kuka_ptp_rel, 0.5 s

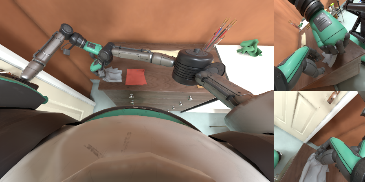R joints 64 -9 -92 64 74 -48 -19, 359 258 217, 2 -5 -100, -1 100 -5, 0, tips 15 37 124, 21 50 125, 4 48 125, -12 47 122, -27 49 109. L joints 31 47 -29 77 92 -81 -81, 462 282 228, 0 -5 -100, -5 100 -5, 31, tips 15 -24 124, 21 -69 126, 4 -70 126, -12 -70 121, -28 -72 109. Torso joints 355. Base. Head 6 66. Camera 72 6 720, 38 4 -92, 10 -99 0

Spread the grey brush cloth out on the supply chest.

R: PTP_REL {A1 6.16, A2 9.13, A3 2.78, A4 15.15, A5 -0.22, A6 -4.49, A7 9.39}
L: PTP_REL {A1 1.27, A2 4.22, A3 2.81, A4 2.33, A5 0.60, A6 -1.26, A7 6.81}
L: GRIP(31.2)
